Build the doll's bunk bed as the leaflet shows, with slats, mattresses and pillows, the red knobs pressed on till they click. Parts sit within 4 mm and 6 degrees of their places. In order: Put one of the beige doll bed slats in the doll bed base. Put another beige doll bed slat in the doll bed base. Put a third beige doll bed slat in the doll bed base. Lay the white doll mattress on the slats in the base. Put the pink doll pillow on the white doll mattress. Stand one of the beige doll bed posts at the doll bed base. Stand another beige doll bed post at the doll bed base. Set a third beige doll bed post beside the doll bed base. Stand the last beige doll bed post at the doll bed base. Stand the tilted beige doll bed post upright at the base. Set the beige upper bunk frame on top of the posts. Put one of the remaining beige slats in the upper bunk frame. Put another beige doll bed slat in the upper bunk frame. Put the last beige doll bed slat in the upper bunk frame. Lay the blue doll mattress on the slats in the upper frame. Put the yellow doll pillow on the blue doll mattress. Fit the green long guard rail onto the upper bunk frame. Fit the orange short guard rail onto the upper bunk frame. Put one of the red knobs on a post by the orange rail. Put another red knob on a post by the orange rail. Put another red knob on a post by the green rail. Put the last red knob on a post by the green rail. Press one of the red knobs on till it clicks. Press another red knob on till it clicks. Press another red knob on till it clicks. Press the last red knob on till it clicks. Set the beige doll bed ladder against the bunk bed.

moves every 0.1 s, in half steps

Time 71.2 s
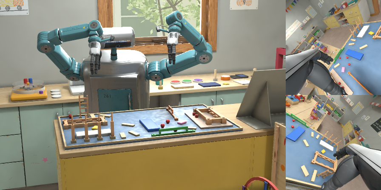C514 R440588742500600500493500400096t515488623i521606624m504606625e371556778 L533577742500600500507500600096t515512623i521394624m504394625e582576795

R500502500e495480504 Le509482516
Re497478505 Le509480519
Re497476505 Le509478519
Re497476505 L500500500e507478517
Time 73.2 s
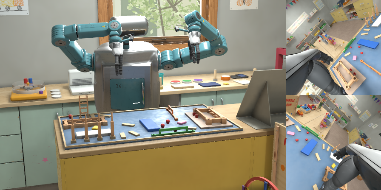C514 R474588732500600500509500400096t515488623i521606624m504606625e399547759 L567577746500600500491500600096t515512623i521394624m504394625e609569814

B524553569
B523552568
B522548564
B519542556
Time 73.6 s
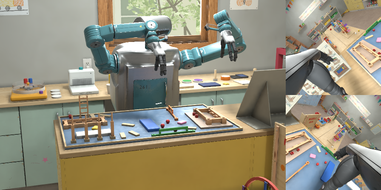C514 R524588727500600500529500404096t515488623i521606624m504606625e444547738 L611577760500600500471500596096t515512623i521394624m504394625e638569835

B515533544
B511523531
B506511516
hold
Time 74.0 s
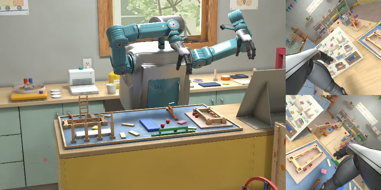C514 R548588729499600500539500408096t515488623i521606624m504606625e467547731 L631577771500600500461500592096t515512623i521394624m504394625e650569847

hold
hold
hold
hold
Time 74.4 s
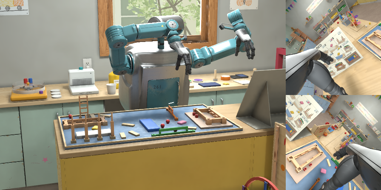C514 R546588729500600500539500408096t515488623i521606624m504606625e466547731 L630577770500600500461500592096t515512623i521394624m504394625e649569847

hold
hold
Lm500502500
Li498500500m500519499
Li496500500m500544485
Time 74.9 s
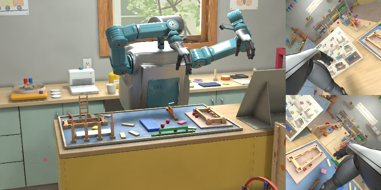C514 R546588729500600500539500408096t515488623i521606624m504606625e467547731 L630577770500600500461500592096t515512623i520394624m504404625e650569847

Li495500500m501556462
Li496500500m502543456
Lm502520467
hold
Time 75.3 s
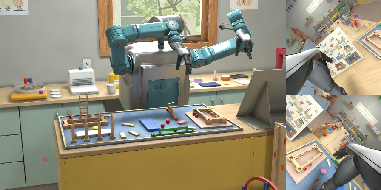C514 R546588729500600500539500408096t515488623i521606624m504606625e467547731 L630577770500600500461500592072t515512623i516395624m506456580e650569847

Lm500502493
Lm500500495
Rm500498500 Lm500500496
Ri498500500m500481499
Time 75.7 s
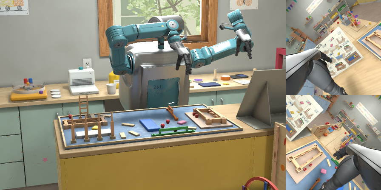C514 R546588729500600500539500408096t515488623i521606624m504605625e467547731 L630577770500600500461500592072t515512623i516395624m506456575e650569847

Ri496500500m500456485
Ri495500500m501444462
Ri496500500m502456456
Rm502480467
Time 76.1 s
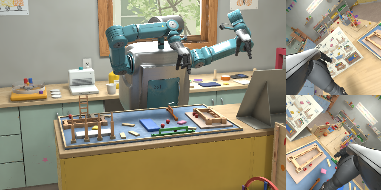C514 R546588729500600500539500408074t515488623i517605624m505549593e467547731 L630577770500600500461500592072t515512623i516395624m506456574e650569847

hold
Rm501498493
Ri500497501m500500495 Li500503501
R496498498t500506501i500489501 Lt500494501i500511501
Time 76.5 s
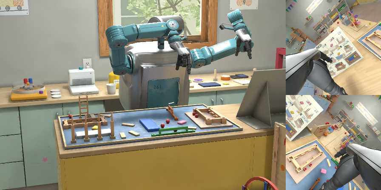C514 R546588729500600500539500408071t515488623i516604624m506543575e467547731 L630577770500600500461500592071t515512623i516396624m506456574e650569847

R490492495500504500500t500511502i500484500 Lt500489502i500516500
R474500486500510500500t500512501i500486496 Lt500488501i500514496
R452518476500516500500t500511499i500488489 Lt500489500i500512489
R433540466500522500500t500510494i501488484 Lt500490494i501512484
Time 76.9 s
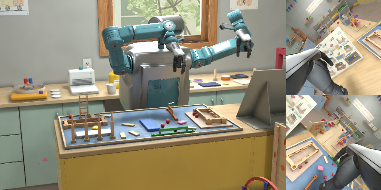C514 R539590725500600500531500405047t515502624i516584618m506544574e462548730 L630577770500600500461500592047t515498624i516416618m506456574e650569847

R422554460500528500500t500511488i501489487 Lt500489488i501511487
R418560458500530500500t501512484i501490493e435532493 Lt501488483i501510492
R418564458501530502500t500510487i500492498e435532496 Lt500490487i500508498
R418566458501528502500t501511492i500496499 Lt501489492i500504500
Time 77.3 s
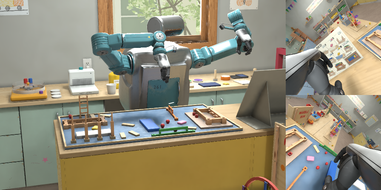C514 R522603716500600500510500400027t516516608i517571608m506544574e448555729 L630577770500600500461500592026t516484608i517429608m506456574e650569847

R419566459498528501500t499502499i500498499 Lt499498499i500501499
R419568459498528501500t500507498i501492497m500500498 Lt500493498i501508498m500500498
R420568458500528500500t500503499i500499500m500499500 Lt500497499i500501500m500500501
R420568458500528500500 Lm500500501
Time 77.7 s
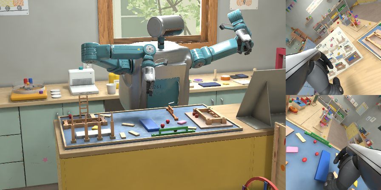C514 R505617707501600500489500401018t516523606i517567607m506543574e435566729 L630577770500600500461500592018t516477606i517433607m506456574e650568847

R420570458500528500500t501502500m500500501e447542515 Lt501498500m500500501
R420570461500528503500t501503499i501497499m500500499 Lt501497499i501503499m500500499
R423570461498528501500t501501500i500501500m500501500 Lt501499500i500499500m500500499
R427572463500526500500i500501500 Li500499500
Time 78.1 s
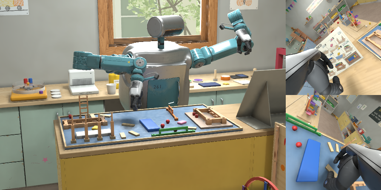C514 R490630700500600500472500404015t517525606i518567607m506543574e424575732 L630577770500600500461500592016t517475606i518432607m506456574e650568847

R433572466500524500500t500499501 Lm500500501
R451560474498518501500
R471544485498510501500
R486524493
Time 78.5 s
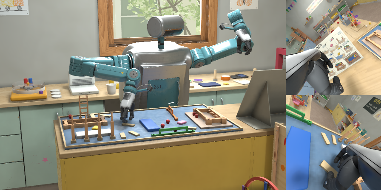C514 R479643695500600500459500409018t517524607i517570607m506544574e419582735 L630577770500600500461500592017t517476606i517430607m506456575e650568847

R496510498
hold
hold
hold
R500508500
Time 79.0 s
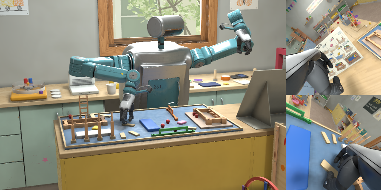C514 R479644694500600500459500409018t517524607i517570607m506544574e419583735 L630577770500600500461500592017t517476606i517430607m506456575e650568847

R503518500
R503520500
R500514500t500503500i500498501
R498508501t500505500i500496501
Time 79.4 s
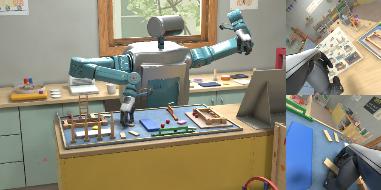C514 R479648694500600500459500409017t517525607i517570607m506544574e420584734 L630577770500600500461500592017t517476606i517430607m506456575e650568847

R500504500i500495500
Ri500495500
R500502500i501495500
Rt500501500i500495500
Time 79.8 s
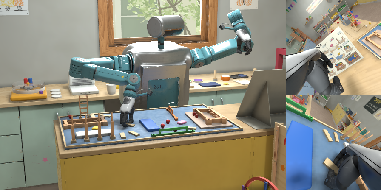C514 R479648694500600500459500409010t517529607i518564608m506544574e419584734 L630577770500600500461500592017t517476606i517430607m506456575e650568847

Rt501502500i501495500
Rt500503500i500495500
Rt500500499i500498499
Rt500503498i501496498m500500498
R501496502t500506496i501494496m500500497e500488500
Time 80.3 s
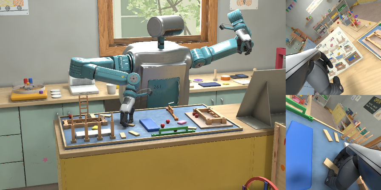C514 R479648694500600500459500409008t517530606i518562608m506544574e419584734 L630577770500600500461500592017t517476606i517430607m506456575e650568847

R503482500t501506497m500500497e498486501
R517462504502498499500t501507497i501492497m500500497e506482498
R537446512503494497500m500500497
R563442520505488496500m500500497
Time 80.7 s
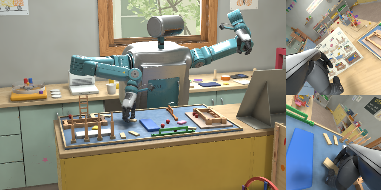C514 R481643695501600501460501408007t518531606i518562608m506544570e421580733 L630577770500600500461500592017t517476606i517430607m506456575e650568847

R583452525505484493500m500500497
R596464527505482493500e562470467
R600476529506480492500m500500497e569470469
R603482529508480493500e573472471
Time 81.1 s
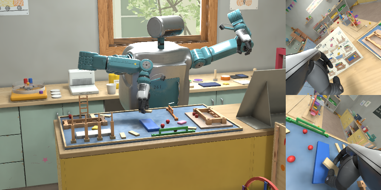C514 R499633701505600504471505404007t518531606i518562608m506544567e433574727 L630577770500600500461500592017t517476606i517430607m506456575e650569847

R604488531508480493500
R604492531508480493500t500506497m500500497
R604496531508478493500
R604498531508478493500e579496484
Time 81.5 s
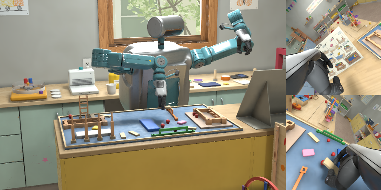C514 R524631708508599511488512401007t518531607i518562608m506544563e451571721 L630577770500600500461500592017t517476606i517430607m506456575e650569847

R604500531508480493500e581492490
R604502531508480493500
R606502532508480493500
R604502531508480493500
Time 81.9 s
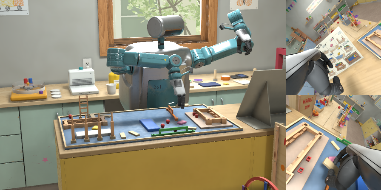C514 R547631715510598518504518402007t518531607i518562608m506544563e469571720 L630577770500600500461500592017t517476606i517430607m506456575e650569847

R604504531509480495500
R600510529509480495500e581510511
R593514527506482495500
R572516522505486496500
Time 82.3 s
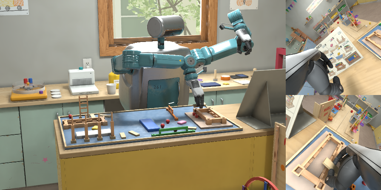C514 R568633721509596526518524405007t518531607i518562608m506544563e486574722 L630577770500600500461500592017t517476606i517430607m506456575e650568847

R547520514505492496500
R524516506503496497500
hold
hold
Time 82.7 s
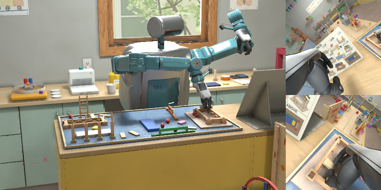C514 R575636724509595528522526406007t518531607i518562608m506544563e492577723 L630577770500600500461500592017t517476606i517430607m506456575e650569847

R499500498499500498500
hold
hold
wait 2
R498500501
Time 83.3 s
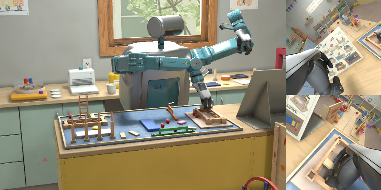C514 R575636723510596528523525406007t518531607i518562608m506544563e491577723 L630577770500600500461500592017t517476606i517430607m506456575e650569847

hold
hold
hold
R497502500497496497500
R497504500496492493500
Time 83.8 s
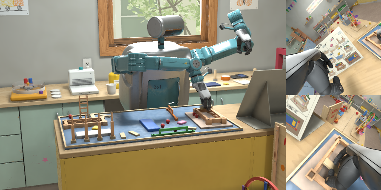C514 R574636724510596527524524406007t518531607i518562608m506544563e491577722 L630577770500600500461500592017t517476606i517430607m506456575e650569847

R497510500498492494500
R498512501
R497512500
R496510498500500503500
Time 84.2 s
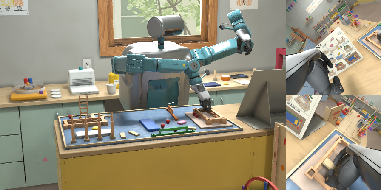C514 R574638723512596526528522407007t518531607i518562608m506544563e489578721 L630577770500600500461500592017t517476606i517430607m506456575e650569847

R497512500496500511500
R501516502496500520500
R503512500496500520500
R501506502498500513500
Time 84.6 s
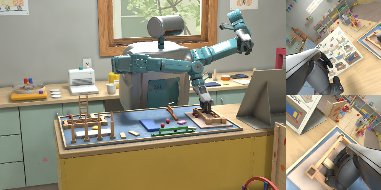C514 R573641723501597524525523406007t518531607i518562608m506544563e494578723 L630577770500600500461500592017t517476606i517430607m506456575e650569847

R500502500t499506497i502492495m500501500
R500500500500500503500
R500500500
hold
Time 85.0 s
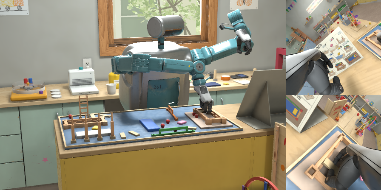C514 R573641724498597524525524406007t518531607i518562608m506545563e496578724 L630577770500600500461500592017t517476606i517430607m506456575e650569847

hold
Rt499503499i500496498
R500498500t499500500i500499500
Rt500499500i500501500
R500494500t500498500i500502500
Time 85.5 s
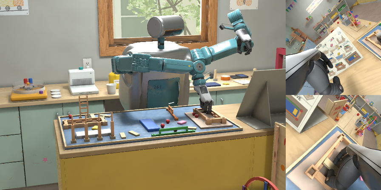C514 R573641723498597524525524406008t518530607i518562608m506545563e496578724 L630577770500600500461500592017t517476606i517430607m506456575e650569847

R499488498t500497501i500502500
R493478495499504498500t500500499i500499500
R477462483497510500500t500495501i500505500m500500501e479474497
R458452470497516500500t499496500i499506499m500499505e463464495
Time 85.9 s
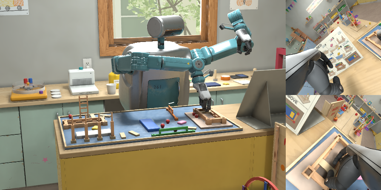C514 R571636722499597523522523405011t518528607i518564608m506545563e494575724 L630577770500600500461500592017t517476606i517430607m506456575e650569847

R438458456496524501500t499496500m500500506e447466491
R423472445494530502500m500500506
R417486439493534501500m500500506
R415494439493534501500m500499505
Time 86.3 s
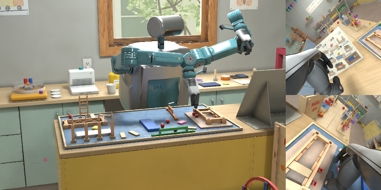C514 R557629711504598519502519402018t517524607i517570607m506544570e481570721 L630577770500600500461500592017t517476606i517430607m506456575e650569847

R415500439494534502500m500499504
R415504439494534502500e445496495
R415508439493534504500
R416510441494534505500
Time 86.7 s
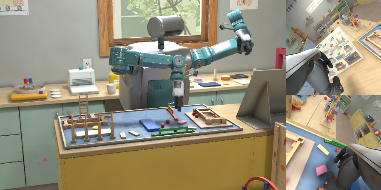C514 R541630700506599514480515403018t517524607i517570607m506543574e468570720 L630577770500600500461500592017t517476606i517430607m506456575e650569847

R416512441494534505500
R417514439494534505500e457508500
R417516439494534505500e462506502
R417516439494532505500e464508502
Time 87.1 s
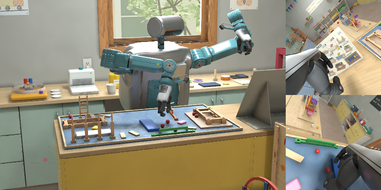C514 R521633685506600508453509412017t517524607i517570607m506543574e459572720 L630577770500600500461500592017t517476606i517430607m506456575e650569847

R416518441494532505500e464512502
R417518439494534505500e472514501
R417520439495534507500e477514501
R419522441497534505500e482518500
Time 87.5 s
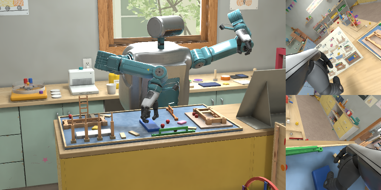C514 R503637672503600503433504426017t517524607i517570607m506543574e453575720 L630577770500600500461500592017t517476606i517430607m506456575e650569847

R424524447497530505500e490518498
R434526452497526505500e493520498
R455526467495518504500e502516496
R476522481497510503500
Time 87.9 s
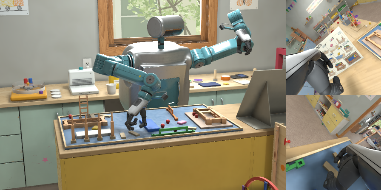C514 R489642662500600501420501440017t517524607i517570607m506543574e451579720 L630577770500600500461500592017t517476606i517430607m506456575e650569847

R491512492498504501500
hold
hold
hold
hold
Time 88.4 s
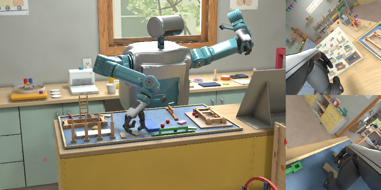C514 R488644661500600500419500441017t517524607i517570607m506543574e451580720 L630577770500600500461500592017t517476606i517430607m506456575e650568847

R501510502
R501520504
R500522503
R500516500t500503500i500498501
